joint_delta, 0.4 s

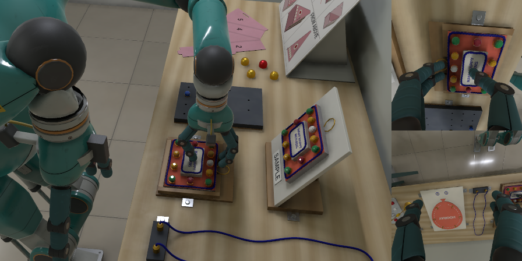R joints -44 107 100 107 114 -111 -57, 358 -415 265, 0 0 -100, 0 100 0, 126, tips 0 -75 146, 12 74 147, -12 74 147. L joints 113 25 -73 81 -93 91 -95, 491 -77 44, 1 0 -100, -100 -8 -1, 45, tips 0 32 145, 12 -31 147, -12 -31 147. Torso joints 385. Base. Camera 544 -755 744, -9 73 -68, 99 15 3

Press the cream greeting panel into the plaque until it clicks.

R499503499495499500497500 L483490484491483481494501t500501501i500500500m500500500 T499 B500500500
